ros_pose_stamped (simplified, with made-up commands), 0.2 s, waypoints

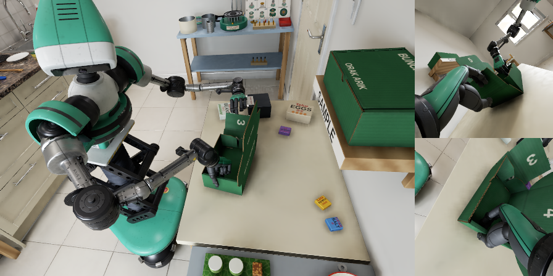R 531 -123 42, 11 -33 -94, 22 93 -30, 5, tips 14 31 124, 24 51 124, 7 52 123, -10 43 56, -22 42 51. L 563 195 101, 14 -77 -62, 0 63 -78, 35, tips 15 -22 125, 23 -72 125, 6 -71 125, -10 -40 66, -22 -39 59. Base. Camera 681 -636 784, -23 69 -69, 97 20 -11
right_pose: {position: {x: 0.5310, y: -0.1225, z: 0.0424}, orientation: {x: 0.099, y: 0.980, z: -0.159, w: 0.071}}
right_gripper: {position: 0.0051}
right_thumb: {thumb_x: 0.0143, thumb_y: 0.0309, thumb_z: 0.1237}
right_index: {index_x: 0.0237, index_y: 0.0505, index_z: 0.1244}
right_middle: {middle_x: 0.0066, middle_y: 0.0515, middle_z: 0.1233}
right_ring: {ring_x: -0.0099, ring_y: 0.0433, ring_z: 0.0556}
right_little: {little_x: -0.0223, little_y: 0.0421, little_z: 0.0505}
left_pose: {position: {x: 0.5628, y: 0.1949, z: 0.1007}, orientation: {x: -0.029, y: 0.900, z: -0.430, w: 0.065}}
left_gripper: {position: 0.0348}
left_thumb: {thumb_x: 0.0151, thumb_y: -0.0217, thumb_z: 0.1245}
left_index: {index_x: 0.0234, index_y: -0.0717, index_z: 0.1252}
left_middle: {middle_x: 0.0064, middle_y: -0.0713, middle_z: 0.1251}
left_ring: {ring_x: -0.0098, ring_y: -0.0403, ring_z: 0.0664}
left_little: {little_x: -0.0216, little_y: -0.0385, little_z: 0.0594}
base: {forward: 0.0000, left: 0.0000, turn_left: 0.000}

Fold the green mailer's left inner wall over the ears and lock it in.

right_pose: {position: {x: 0.5306, y: -0.1249, z: 0.0388}, orientation: {x: 0.100, y: 0.976, z: -0.179, w: 0.069}}
right_gripper: {position: 0.0000}
right_thumb: {thumb_x: 0.0197, thumb_y: 0.0641, thumb_z: 0.1095}
right_index: {index_x: 0.0206, index_y: 0.0398, index_z: 0.1195}
right_middle: {middle_x: 0.0044, middle_y: 0.0365, middle_z: 0.1154}
right_ring: {ring_x: -0.0100, ring_y: 0.0433, ring_z: 0.0556}
right_little: {little_x: -0.0220, little_y: 0.0421, little_z: 0.0505}
left_pose: {position: {x: 0.5635, y: 0.1905, z: 0.1004}, orientation: {x: -0.021, y: 0.901, z: -0.428, w: 0.065}}
left_gripper: {position: 0.0367}
left_thumb: {thumb_x: 0.0146, thumb_y: -0.0222, thumb_z: 0.1243}
left_index: {index_x: 0.0234, index_y: -0.0732, index_z: 0.1252}
left_middle: {middle_x: 0.0063, middle_y: -0.0740, middle_z: 0.1259}
left_ring: {ring_x: -0.0098, ring_y: -0.0404, ring_z: 0.0667}
left_little: {little_x: -0.0214, little_y: -0.0385, little_z: 0.0594}
base: {forward: -0.0002, left: -0.0003, turn_left: 0.000}
